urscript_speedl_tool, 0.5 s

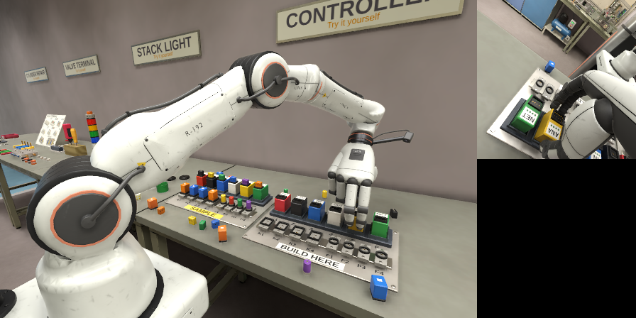R 314 339 580, -1 100 -1, -56 -2 -83, 63, tips 21 23 176, 33 107 178, 9 107 177, -14 60 81, -31 59 73. Base. Camera 1150, -1 28 96, 100 4 0

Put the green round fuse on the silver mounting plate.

speedl(in_tool([-0.002, 0.001, -0.071, 0.00, 0.00, 0.00]), a=5)
rq_move(110)
set_thumb([0.000, -0.003, 0.000])
set_index([0.000, 0.006, 0.000])
set_middle([0.000, 0.006, 0.002])
set_ring([0.000, -0.005, 0.018])
set_little([0.001, -0.001, 0.013])
set_base([0.000, 0.000, 0.000])
